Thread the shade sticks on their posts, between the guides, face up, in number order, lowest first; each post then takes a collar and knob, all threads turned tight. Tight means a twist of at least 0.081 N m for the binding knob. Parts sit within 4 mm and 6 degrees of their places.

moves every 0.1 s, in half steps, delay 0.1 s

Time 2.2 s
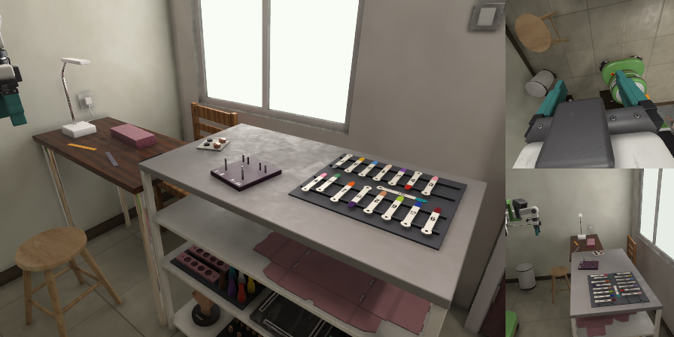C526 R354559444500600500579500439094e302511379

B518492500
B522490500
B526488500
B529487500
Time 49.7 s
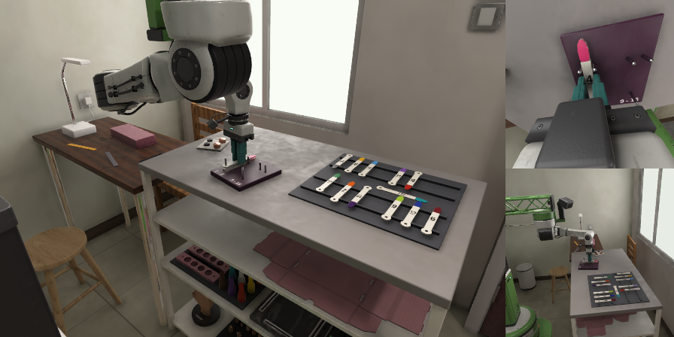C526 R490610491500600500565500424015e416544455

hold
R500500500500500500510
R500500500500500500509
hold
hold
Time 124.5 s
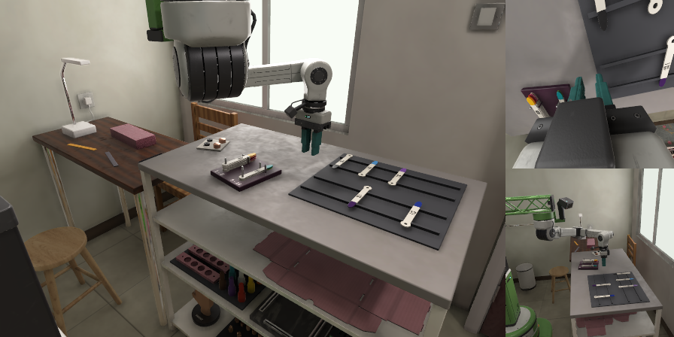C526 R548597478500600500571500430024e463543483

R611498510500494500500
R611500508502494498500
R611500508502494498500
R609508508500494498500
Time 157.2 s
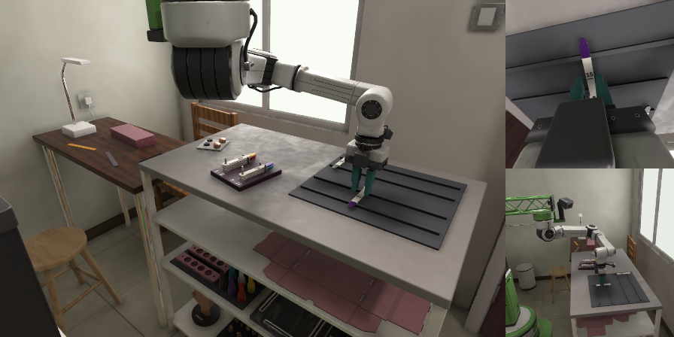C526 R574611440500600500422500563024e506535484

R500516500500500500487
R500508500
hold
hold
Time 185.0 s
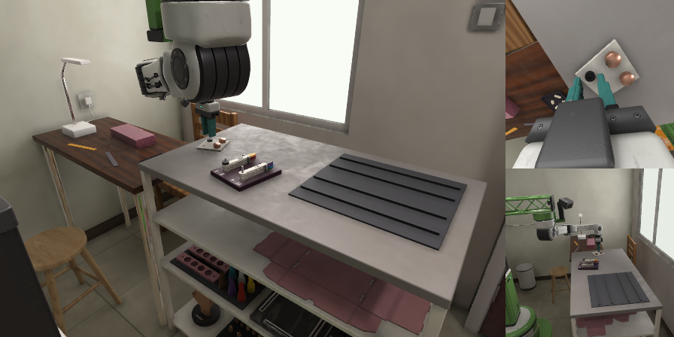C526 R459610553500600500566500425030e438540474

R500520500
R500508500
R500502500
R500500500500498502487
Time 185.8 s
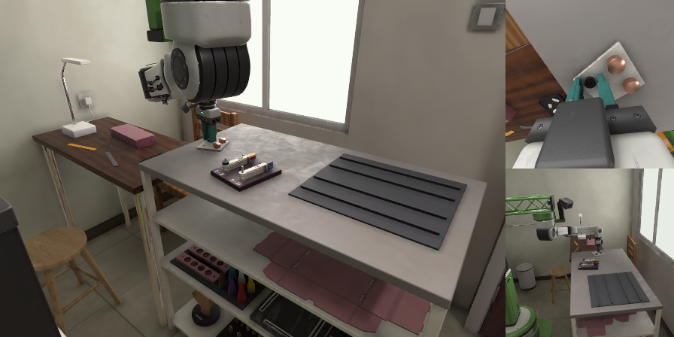C526 R459615553500600500566500425026e439542474

hold
R500496498
R500484498500500500495
R500468498
R503446492e479470493
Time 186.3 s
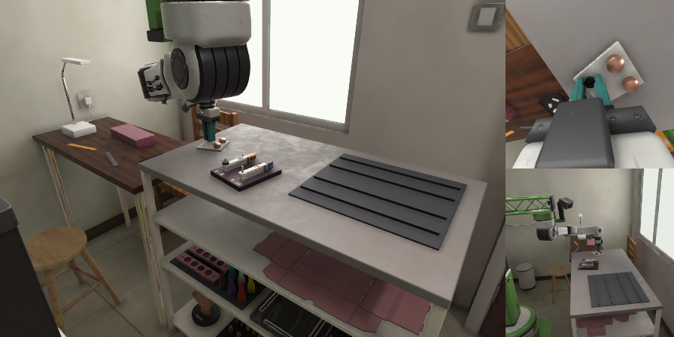C526 R459614553500600500566500425021e438542474

R509432481e469462488
R519432453e450468473
R531446424e437478458
R537468403
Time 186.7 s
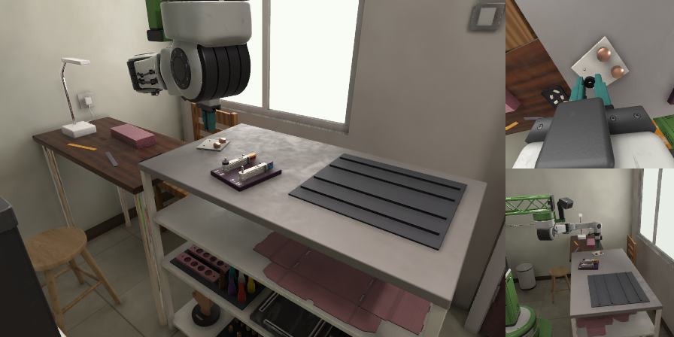C526 R461601548500600500566500425020e431535471

R543488397
R545500395
R545502395e461508459
R543502395498502498500e467504464
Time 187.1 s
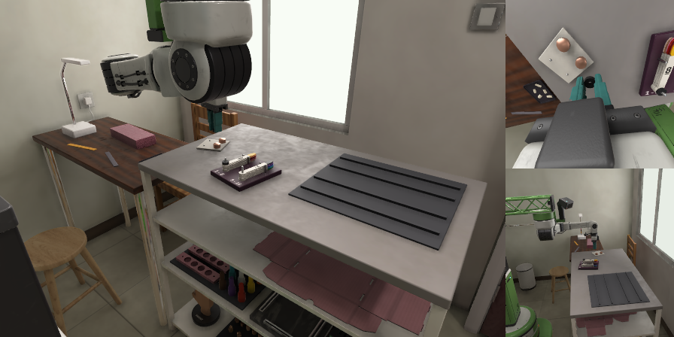C526 R469597527500600501566501425020e419535461

R543500395
R545502395
R545500395
R545500395e487508481
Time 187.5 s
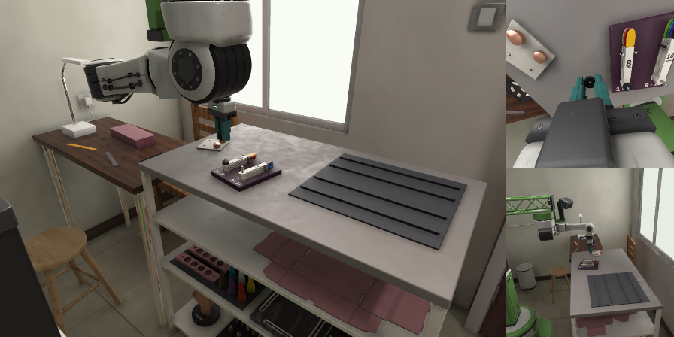C526 R478597505500600500566500424020e413537453

R545500395
R545502395
R543502397
R538506411
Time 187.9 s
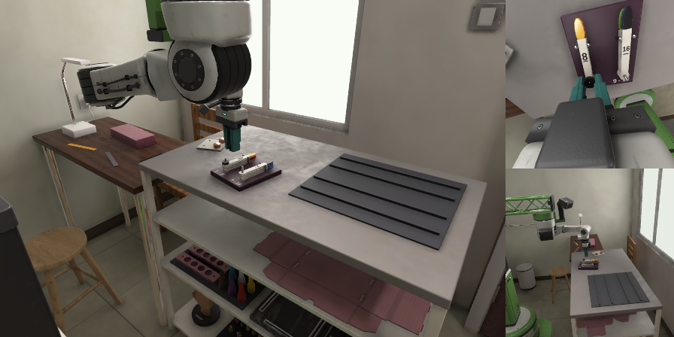C526 R487597483500600500566500424020e411539450

R529508432
R521512454
R512514475
R505512490
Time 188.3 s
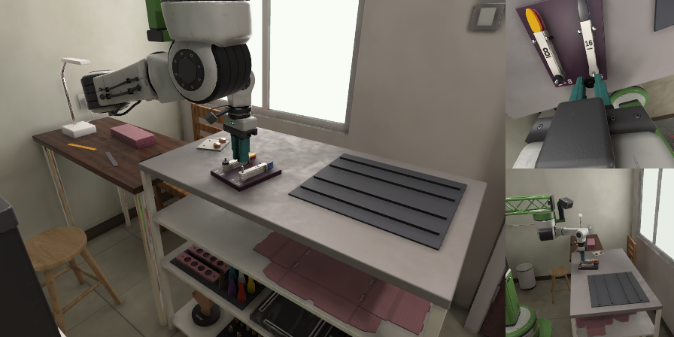C526 R493599467500600500566500425020e412543450

R502510496
hold
hold
hold
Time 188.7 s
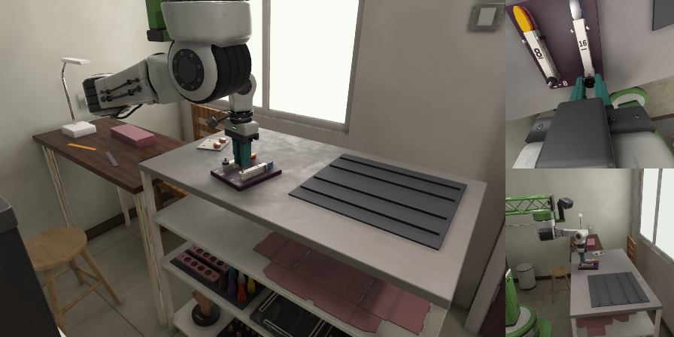C526 R494601466500600500566500424020e412545450

R500502502
R500504502
R502508500
R502510500
R500510500
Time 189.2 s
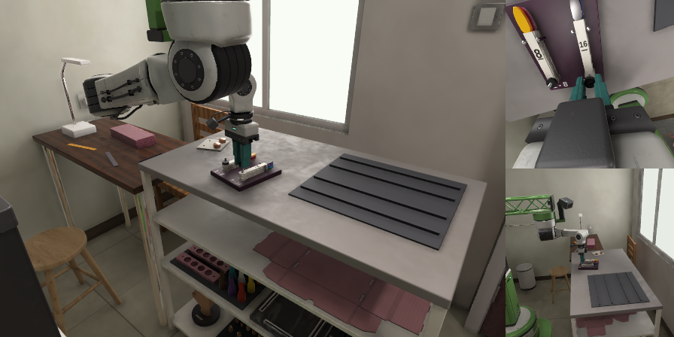C526 R494602466500600500566500424020e413545450

R500510500
R500512500
R500512500
R500510500e500498500
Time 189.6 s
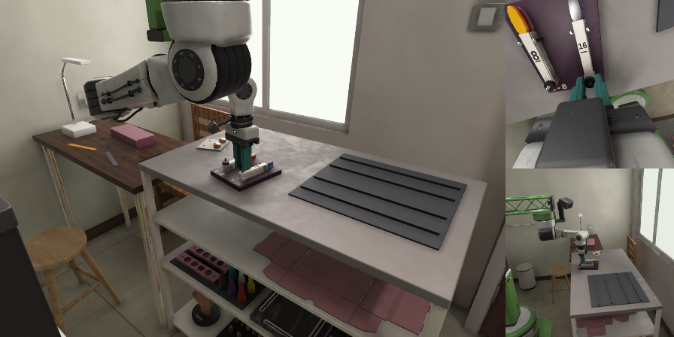C526 R494604466500600500566500424020e413547450

R500500500
hold
hold
hold
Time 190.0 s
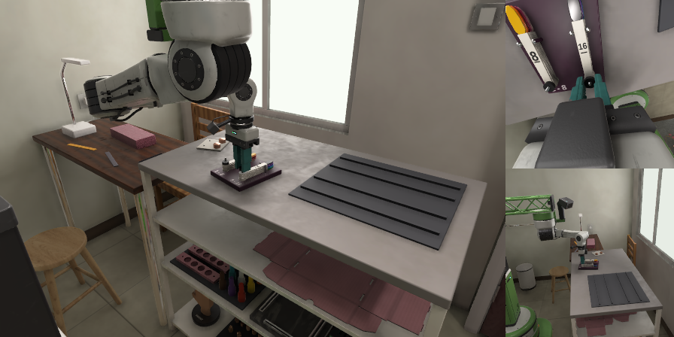C526 R494605466500600500566500424020e413546450

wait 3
R498498500
R498496500
R498500500
R500506500
R500510500
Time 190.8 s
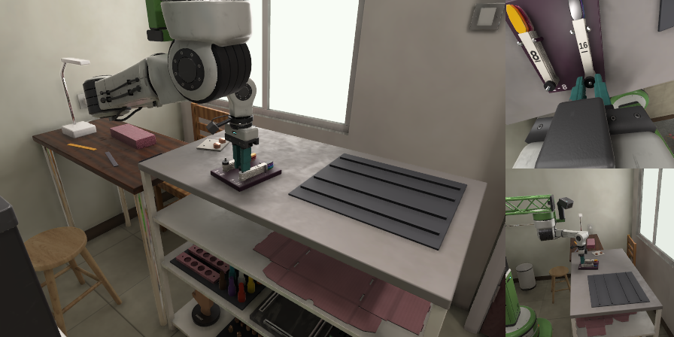C526 R493605466500600500566500424020e412546449

R500510498
R500510498
hold
R500502500
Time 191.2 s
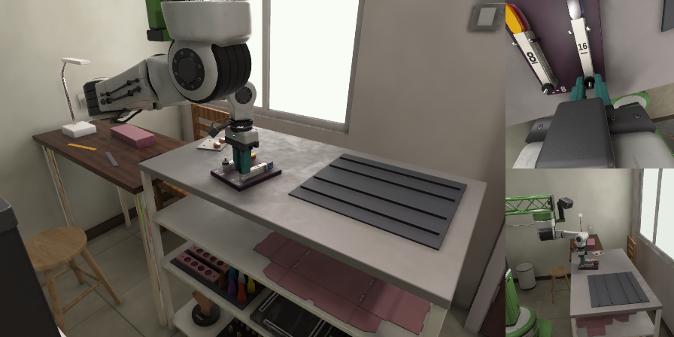C526 R494607466500600500566500424020e412547449

hold
hold
R500500500500502500510
hold
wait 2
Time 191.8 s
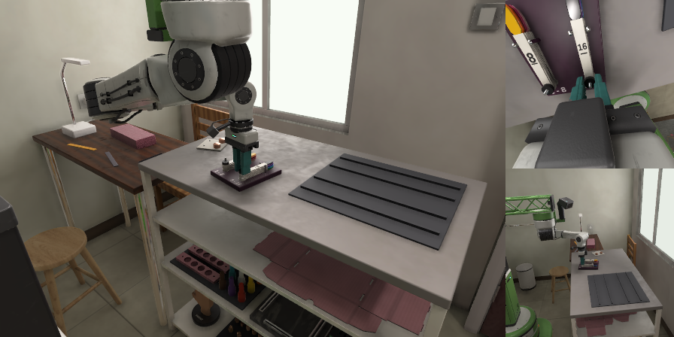C526 R494607466500600500565500424020e413547449

hold
hold
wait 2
R500486500500498500506
R500470502
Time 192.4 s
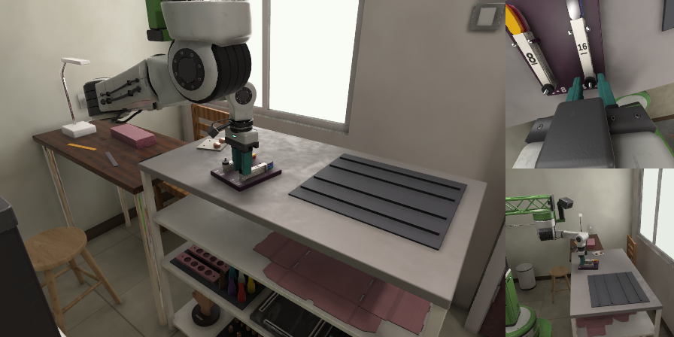C526 R494607466500600500565500424030e413547449

R495458514500492500500
R486456535500482500500
R476468562500468500500
R468484584500458500500
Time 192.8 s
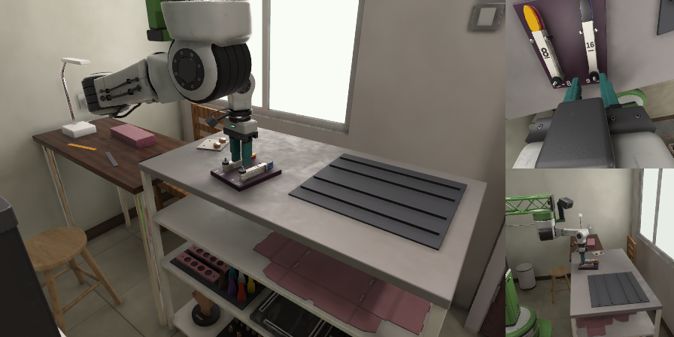C526 R492599470500600500570500429036e412544450

R463494595500452500500
R463498597500450500500
R463500597502450502500
R463500597502450502500
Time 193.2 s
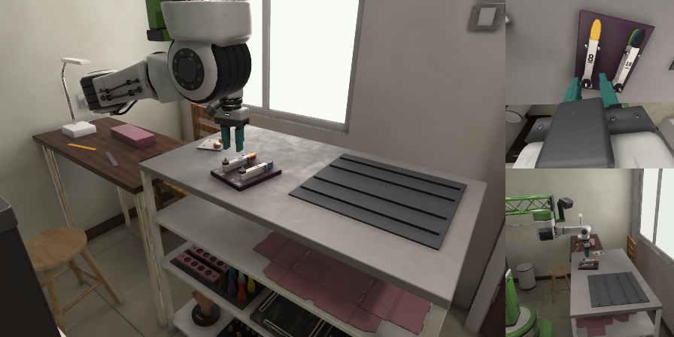C526 R485597489500600499590499456036e412543450

R463498597502450500500
R463500597500450500500e520492527
R465500597500450500500e524490532
R465500599502450500500e528492534
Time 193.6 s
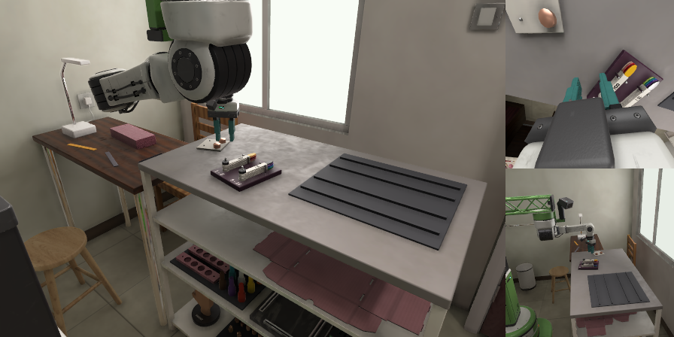C526 R477597510500600499600500491036e416542455

R463506597502450500500e533494536
R464516591502454502500
R475532570502464502500
R485542545502476500500
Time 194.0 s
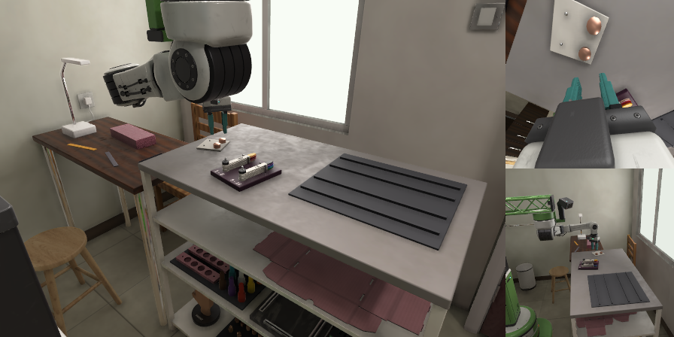C526 R470599530500600499596500527036e423541462

R494538523
R497530508502496502500
R500518502
R500510500
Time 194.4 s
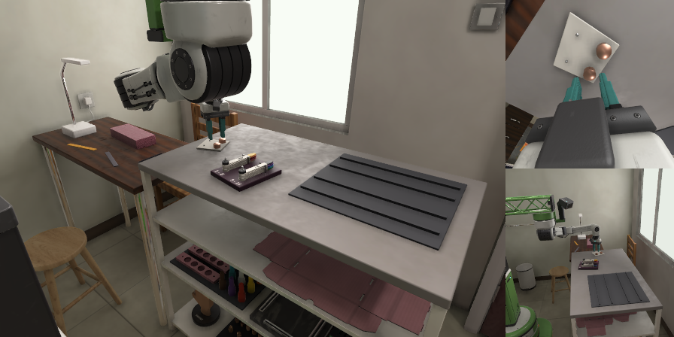C526 R468607536500600500593500537036e427545465

R500504498
R500502498
hold
hold
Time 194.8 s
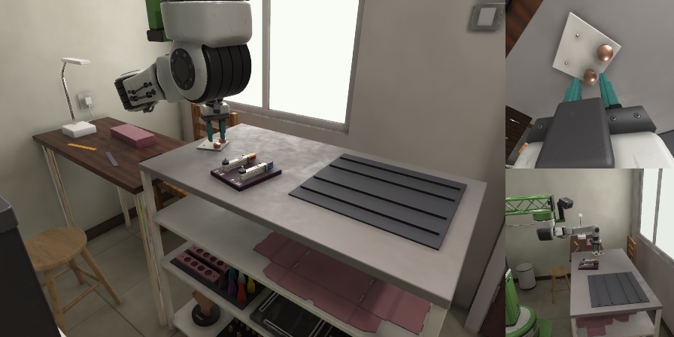C526 R468608536500600500593500538036e427546464

hold
R502514500
R502528498
R500528498
R500518498500500500487
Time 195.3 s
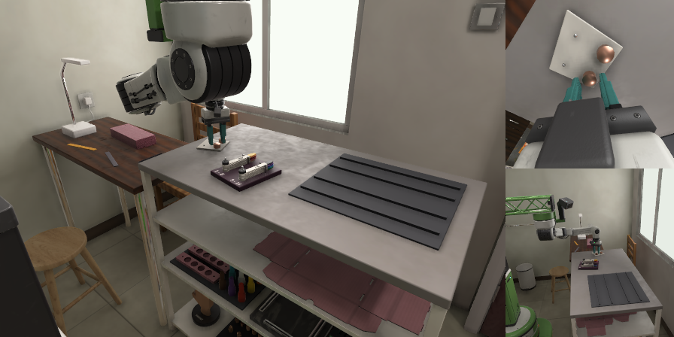C526 R468612536500600500593500537036e427547464

R500510500
hold
hold
hold
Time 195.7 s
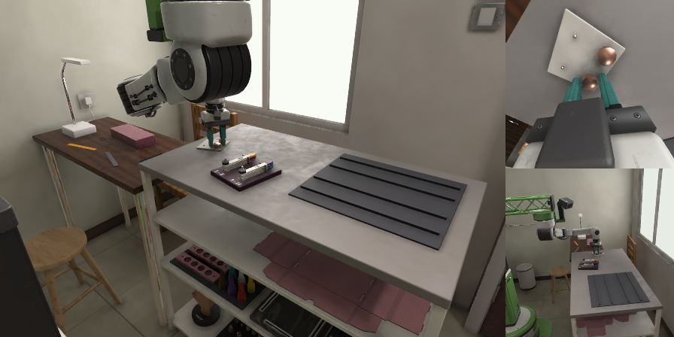C526 R468614536500600500593500537036e428549464

hold
R500498498500500500493
hold
R500496500
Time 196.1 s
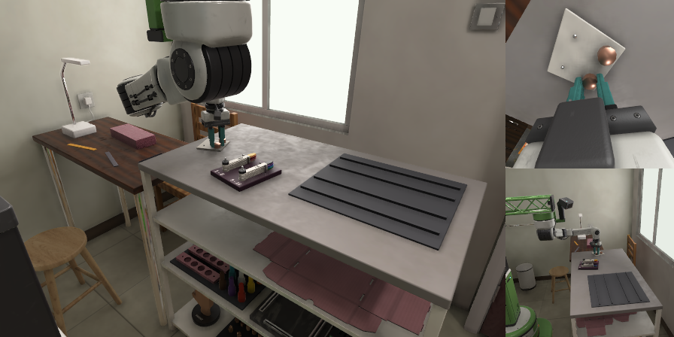C526 R468614536500600500593500537027e428549464

R500484500
R500468500e494478504
R502446494500496500500e488470501
R505430484500486500500e482468495
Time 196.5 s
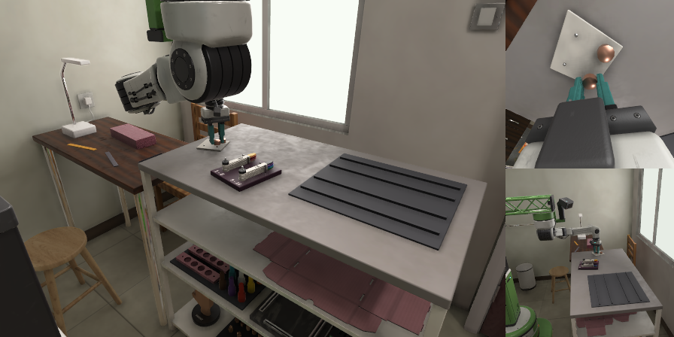C526 R468609536500600500593500538027e427547464

R511432455500462498500e471480482
R517444427500436500500e462494467
R521468404500420500500e461516455
R525490394498410498500e464534448
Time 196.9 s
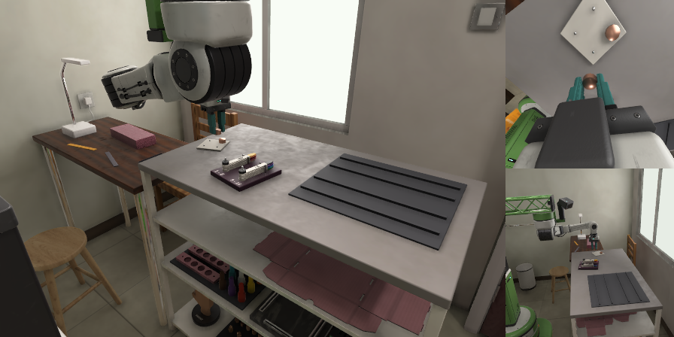C526 R470596525500600501575500566027e421542460

R526500392498406498500e472544450
R526500392498406500500e479546451
R526500392500406500500e485546453
R525502394500408500500e487544455
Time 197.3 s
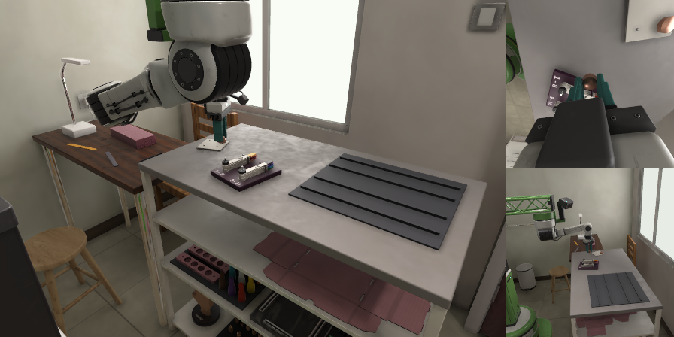C526 R475596502500600501517500598027e414550450

R524506408500420498500e485520465
R519508428498438498500e482494477
R511512453498460498500e485486485
R506516473498478500500e491492493
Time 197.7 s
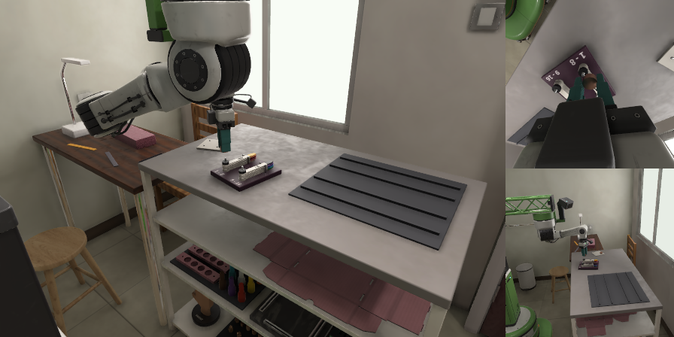C526 R480597484500600500466500594027e411554442

R503514488500490500500e498498496
R502510496
hold
R500502500
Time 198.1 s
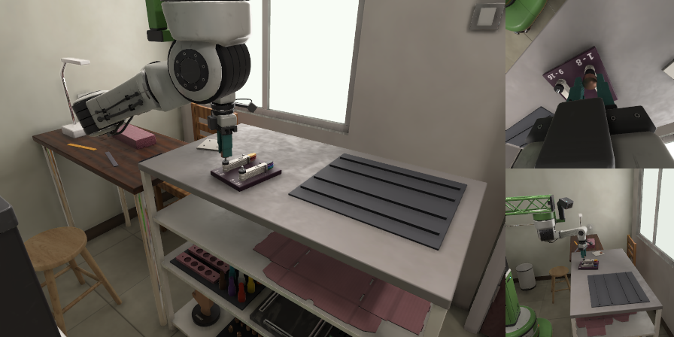C526 R480600482500600500459500591027e410554441

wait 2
R500502500
R500504500
R500506500
R502508500
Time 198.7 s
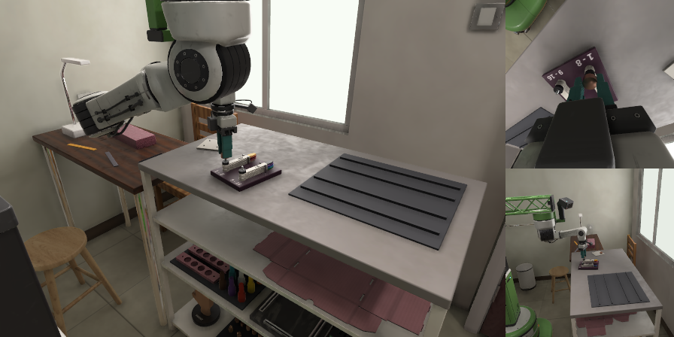C526 R480600482500600500459500591027e410554440

R502510500
R500512500
R500512500
R500510500
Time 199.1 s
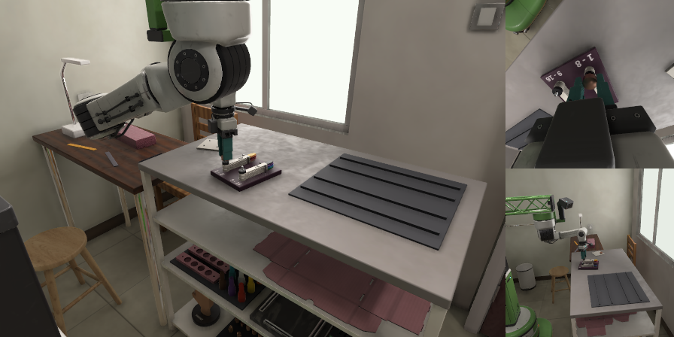C526 R480602482500600500459499591027e410555440

R500500500
hold
hold
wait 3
R500500498500548500500
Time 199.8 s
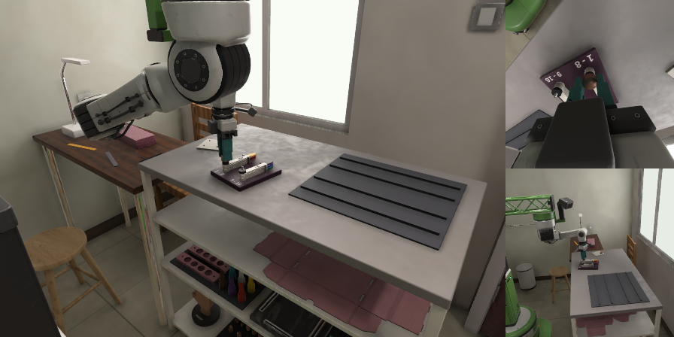C526 R480603482500600500459500591027e410556440

R500500498500598500500e491464509
R500500498498620500500
R500500498498622500500e493456515
R500500500500622500500
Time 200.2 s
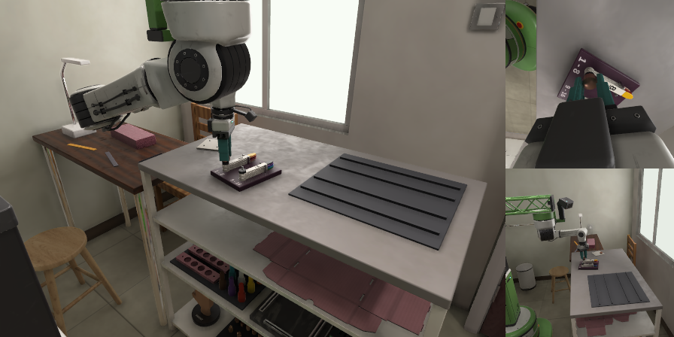C526 R480603482500600500525500597027e408550441

R500500500500620502500e493458513
R500500500500620502500
R500500500500622502500
R500500500498622502500e497464512
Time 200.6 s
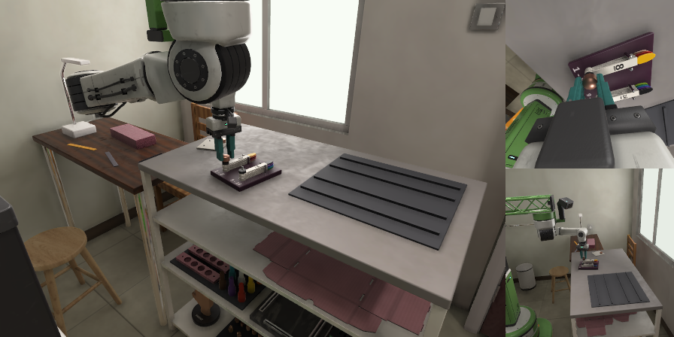C526 R480603482500600500591500542027e407542443

R500500500498620502500
R500500500500620502500e501466512
R500500500500622502500
R500500500500622502500
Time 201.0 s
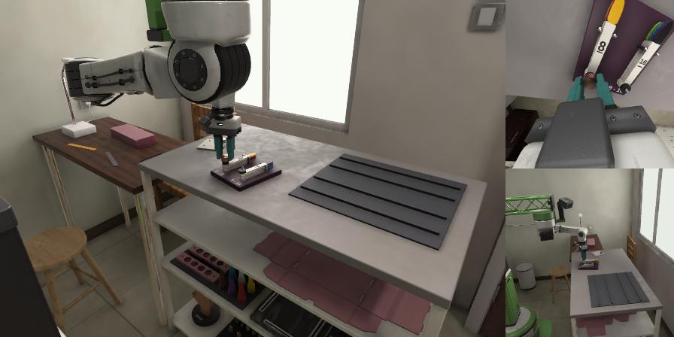C526 R480603482500600500590500456027e406535445

R500500500500622502500e501468510
R500500500500622500500
R500500500500620500500
R500500500500620500500e503474508
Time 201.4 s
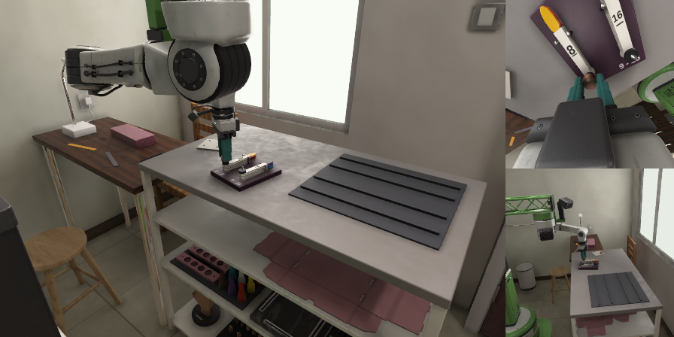C526 R480603482500600500523500403027e407529447

R500500500500622500500
R500500500500622500500
R500500500500622500500e505474508
R502500500500620500500
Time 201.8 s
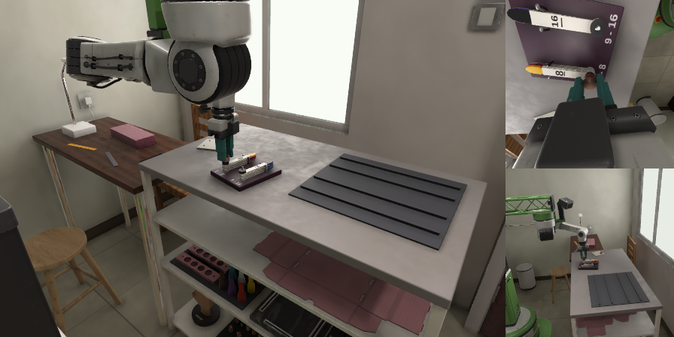C526 R480603482500600500439500421027e407524448

R502500500500620500500
R502500500500622500500
R502500500500622500500e507480508
R500500500500622500500
